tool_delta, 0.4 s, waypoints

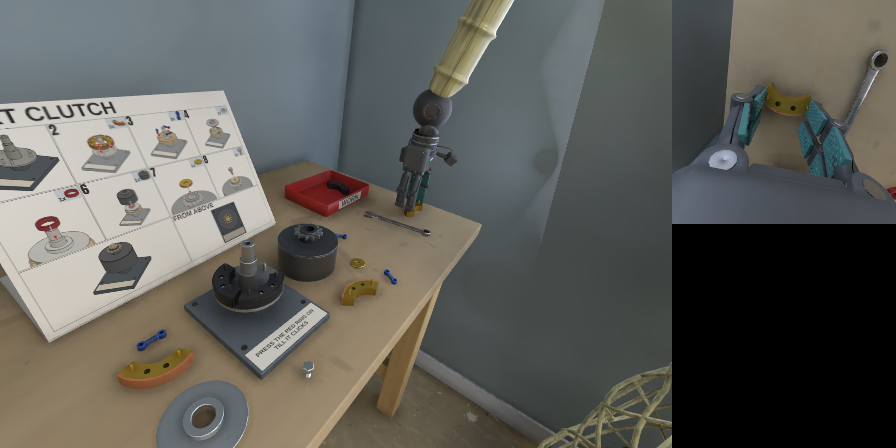R 235 341 756, 0 100 0, -61 0 -79, 53. Camera 375, 5 50 86, 100 -10 0

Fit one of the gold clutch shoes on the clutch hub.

R500500492500499499491
